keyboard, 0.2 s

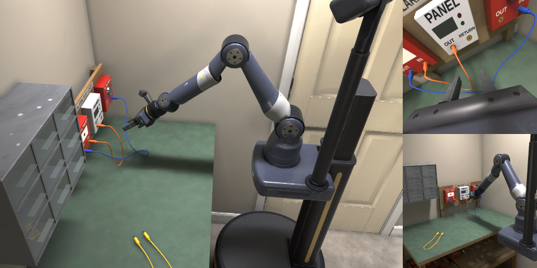R -271 871 1217, -78 61 12, 24 11 97, 44. Base. Camera 1065, 3 60 80, 100 -4 0

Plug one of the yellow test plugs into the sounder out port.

> d16 f9 s42 e2 j1
